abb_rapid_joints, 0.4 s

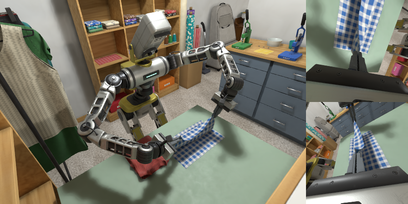R joints 62 53 -67 86 -40 68 -66, 461 -129 896, -11 92 -38, 97 1 -26, 2. L joints 114 32 -123 81 -48 77 -52, 472 153 906, -22 -22 -95, -97 -1 23, 2. Torso joints 323. Base. Camera 871 -527 1523, -68 47 -57, 60 79 -7
T_ROB_R: MoveAbsJ [61.5,52.6,-67.3,85.8,-40.4,68.0,-66.1], vmax, fine, tool0;
T_ROB_R: g_MoveTo 1.9;
T_ROB_L: MoveAbsJ [113.9,31.9,-123.2,81.4,-47.6,77.0,-52.4], vmax, fine, tool0;
T_ROB_L: g_MoveTo 2.0;
Set_torso [323.1];
Set_base [0.0,0.0,0.0];

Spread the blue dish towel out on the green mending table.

T_ROB_R: MoveAbsJ [56.5,63.2,-61.7,103.1,-33.9,59.3,-68.0], vmax, fine, tool0;
T_ROB_R: g_MoveTo 0.0;
T_ROB_L: MoveAbsJ [125.8,37.8,-124.4,97.4,-48.1,76.0,-44.3], vmax, fine, tool0;
T_ROB_L: g_MoveTo 0.0;
